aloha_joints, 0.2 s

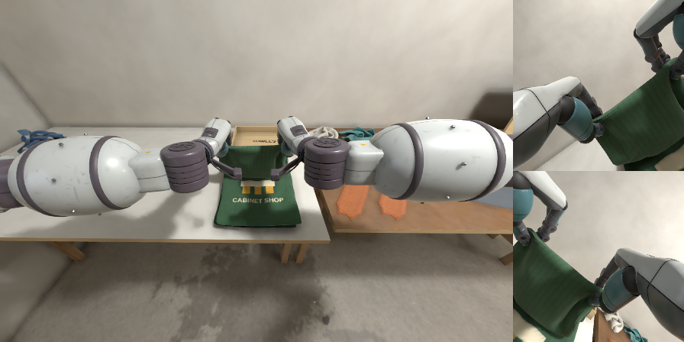R joints 126 51 -102 131 7 -72 86, 749 -91 204, 65 0 -76, 74 21 63, 2, tips 26 40 154, 30 64 155, 3 60 155. L joints 113 52 -89 132 5 -76 84, 748 103 200, 65 -1 -76, -76 11 -65, 4, tips 17 -40 153, 29 -62 155, 10 -66 157. Torso joints 355. Base. Head 0 40. Camera 244 0 514, 77 0 -64, 0 -100 0
[1.981, 0.910, -1.552, 2.300, 0.082, -1.318, 1.460, 0.03, 0.017, -0.040, 0.153, 0.029, -0.062, 0.155, 0.010, -0.066, 0.157, 2.195, 0.887, -1.775, 2.292, 0.114, -1.259, 1.508, 0.02, 0.026, 0.040, 0.154, 0.030, 0.064, 0.155, 0.003, 0.060, 0.155, 0.355, 0.000, 0.000, 0.000, 0.002, 0.699]

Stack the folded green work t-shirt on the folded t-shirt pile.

[1.947, 0.920, -1.557, 2.336, 0.015, -1.340, 1.484, 0.00, 0.026, -0.077, 0.139, 0.028, -0.039, 0.144, 0.007, -0.050, 0.148, 2.163, 0.895, -1.781, 2.328, 0.047, -1.294, 1.524, 0.00, 0.026, 0.078, 0.138, 0.028, 0.037, 0.143, 0.007, 0.048, 0.148, 0.355, 0.000, 0.000, 0.000, 0.001, 0.699]
